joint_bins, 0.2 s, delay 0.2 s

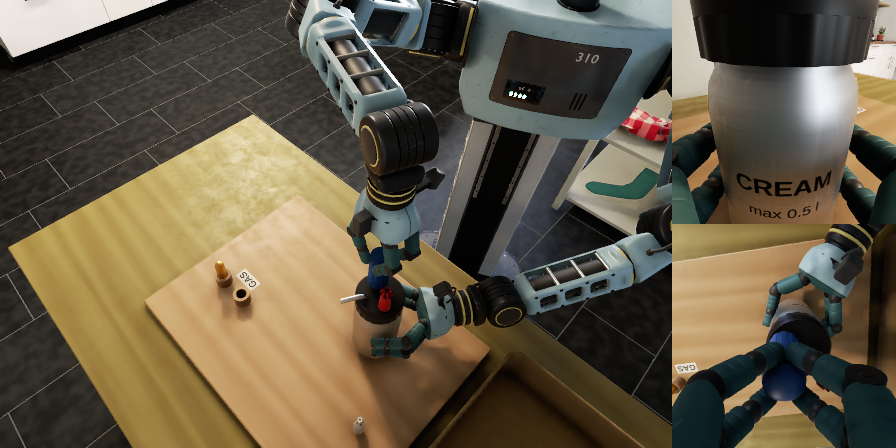R joints 120 36 -114 81 -65 89 164, 536 -203 250, 0 0 -100, 57 82 0, 0, tips 19 -7 130, 19 9 131, -19 13 131, -19 -12 130. L joints 57 7 -91 64 -133 -12 -76, 553 -198 78, 42 -90 -10, -91 -42 1, 70, tips 18 42 131, 19 -44 131, -19 -45 131, -19 42 131. Torso joints 690. Base. Camera 913 -150 793, -59 -19 -78, -31 95 0

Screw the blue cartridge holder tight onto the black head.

128 129 128 129 128 128 124 10 128 116 131 128 141 132 128 139 131 128 116 131 128 128 128 128 128 128 128 126 128 128 128 128 128 128 128 128 128 128 128 128 128 128 128 128
